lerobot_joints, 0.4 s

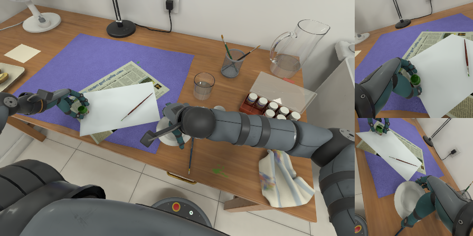R joints 69 12 -89 115 37 -78 62, 345 115 820, 0 -1 -100, 74 67 -1, 96, tips 15 -18 120, 21 110 122, 4 110 123, -12 107 122, -28 103 103. L joints -46 56 44 95 86 -48 1, 331 481 777, 12 -32 -94, -93 -37 0, 43, tips 15 -17 125, 24 -75 125, 6 -76 126, -10 -40 66, -21 -39 59. Torso joints 655. Camera 118 25 1282, 50 17 -85, 32 -95 0
{"right_j1.pos": 68.8, "right_j2.pos": 11.7, "right_j3.pos": -89.0, "right_j4.pos": 115.0, "right_j5.pos": 37.5, "right_j6.pos": -77.5, "right_j7.pos": 62.2, "right_grip.pos": 100, "right_thumb_x.pos": 15.2, "right_thumb_y.pos": -18.1, "right_thumb_z.pos": 120.0, "right_index_x.pos": 20.7, "right_index_y.pos": 110.5, "right_index_z.pos": 121.9, "right_middle_x.pos": 4.2, "right_middle_y.pos": 110.1, "right_middle_z.pos": 123.0, "right_ring_x.pos": -12.0, "right_ring_y.pos": 106.7, "right_ring_z.pos": 121.8, "right_little_x.pos": -27.8, "right_little_y.pos": 103.2, "right_little_z.pos": 102.9, "left_j1.pos": -45.8, "left_j2.pos": 55.5, "left_j3.pos": 44.1, "left_j4.pos": 94.6, "left_j5.pos": 85.7, "left_j6.pos": -47.7, "left_j7.pos": 0.9, "left_grip.pos": 45, "left_thumb_x.pos": 15.2, "left_thumb_y.pos": -17.2, "left_thumb_z.pos": 124.9, "left_index_x.pos": 24.1, "left_index_y.pos": -75.3, "left_index_z.pos": 125.5, "left_middle_x.pos": 6.4, "left_middle_y.pos": -76.1, "left_middle_z.pos": 125.6, "left_ring_x.pos": -9.8, "left_ring_y.pos": -39.9, "left_ring_z.pos": 65.8, "left_little_x.pos": -20.9, "left_little_y.pos": -39.2, "left_little_z.pos": 59.1, "t1.pos": 655.1}

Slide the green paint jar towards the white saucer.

{"right_j1.pos": 68.8, "right_j2.pos": 11.7, "right_j3.pos": -89.0, "right_j4.pos": 115.1, "right_j5.pos": 37.5, "right_j6.pos": -77.5, "right_j7.pos": 62.3, "right_grip.pos": 100, "right_thumb_x.pos": 12.6, "right_thumb_y.pos": -10.5, "right_thumb_z.pos": 121.7, "right_index_x.pos": 19.7, "right_index_y.pos": 103.1, "right_index_z.pos": 124.7, "right_middle_x.pos": 4.3, "right_middle_y.pos": 106.6, "right_middle_z.pos": 123.6, "right_ring_x.pos": -11.2, "right_ring_y.pos": 100.2, "right_ring_z.pos": 123.1, "right_little_x.pos": -27.8, "right_little_y.pos": 103.3, "right_little_z.pos": 103.1, "left_j1.pos": -39.1, "left_j2.pos": 58.9, "left_j3.pos": 39.8, "left_j4.pos": 84.8, "left_j5.pos": 97.9, "left_j6.pos": -54.8, "left_j7.pos": -19.8, "left_grip.pos": 45, "left_thumb_x.pos": 15.1, "left_thumb_y.pos": -16.9, "left_thumb_z.pos": 124.9, "left_index_x.pos": 24.1, "left_index_y.pos": -75.3, "left_index_z.pos": 125.4, "left_middle_x.pos": 6.4, "left_middle_y.pos": -76.2, "left_middle_z.pos": 125.6, "left_ring_x.pos": -9.8, "left_ring_y.pos": -39.8, "left_ring_z.pos": 65.8, "left_little_x.pos": -21.0, "left_little_y.pos": -39.2, "left_little_z.pos": 58.9, "t1.pos": 655.1}
